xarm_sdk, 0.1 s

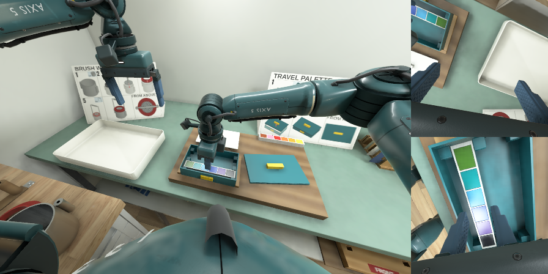R 401 14 93, 1 0 -100, 98 -19 1, 33. L 454 220 287, 0 0 -100, 0 100 0, 110. Base. Camera 112 6 480, 73 6 -68, 8 -100 0
right.set_servo_cartesian([401.0, 14.1, 93.3, 179.6, 0.1, 79.0])
right.set_gripper_position(257)
left.set_servo_cartesian([454.2, 219.6, 287.3, -180.0, 0.0, -180.0])
left.set_gripper_position(850)
base.move(0.0, 0.0, 0.0)

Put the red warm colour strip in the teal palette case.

right.set_servo_cartesian([409.5, -1.0, 108.6, 179.6, 0.2, 70.5])
left.set_servo_cartesian([454.2, 219.5, 287.3, -180.0, 0.0, -180.0])
base.move(-0.2, -0.1, 0.0)
